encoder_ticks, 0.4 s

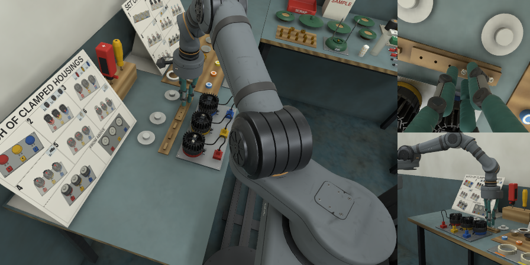R joints 26 32 68 68 -14 52 48, 450 -464 839, 0 0 -100, 87 -50 0, 17. Torso joints 821. Base. Camera 272 210 1521, 10 -62 -78, -96 -28 10
2341,2413,2817,2820,1891,2639,2599,17,821,0,0,2048

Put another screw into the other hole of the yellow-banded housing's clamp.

2336,2420,2825,2824,1900,2619,2601,8,821,0,0,2048
